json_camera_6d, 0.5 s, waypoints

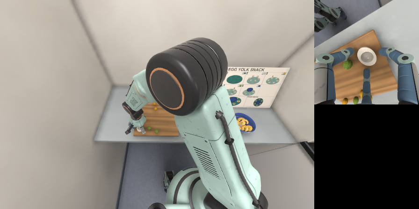R -113 148 689, -1 58 81, -53 -69 49, 64, tips 0 -40 147, 34 20 147, -34 20 147. Base. Head 0 54. Camera 642, 0 -58 -81
{"arm": {"position": [-0.113, 0.148, 0.689], "rotation": [-0.848, 0.429, -0.311, -0.530, -0.693, 0.489], "gripper": 0.064, "thumb": [0.000, -0.040, 0.147], "index": [0.034, 0.020, 0.147], "middle": [-0.034, 0.020, 0.147]}, "base": [0.000, 0.000, 0.000], "head": [0.001, 0.950]}

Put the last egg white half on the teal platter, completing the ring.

{"arm": {"position": [-0.113, 0.153, 0.697], "rotation": [-0.847, 0.430, -0.312, -0.531, -0.693, 0.487], "gripper": 0.049, "thumb": [0.000, -0.030, 0.147], "index": [0.026, 0.015, 0.147], "middle": [-0.027, 0.016, 0.147]}, "base": [0.000, 0.000, 0.000], "head": [-0.002, 0.950]}
